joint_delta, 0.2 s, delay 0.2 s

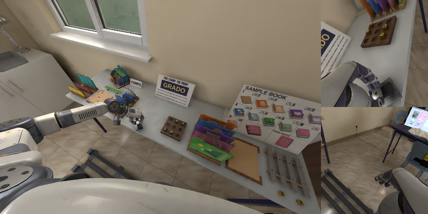R joints 13 133 -96 117 -105 44 10, -47 -681 955, 1 -38 -92, -100 -2 0, 96, tips 15 -12 123, 21 106 124, 4 106 125, -13 107 122, -28 104 102. L joints 44 60 -70 100 87 -43 -38, 481 231 800, 0 1 -100, -42 91 1, 18, tips 17 -30 124, 23 -63 125, 6 -63 126, -10 -42 56, -22 -41 51. Torso joints 720. Base. Head 10 50. Camera 125 12 1427, 63 11 -77, 17 -99 0

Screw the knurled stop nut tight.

R500500500500500500500500t500500500 L562390510326672202001485t497489497i499504499m500507498r500498499l500500500 B500500500 E499500
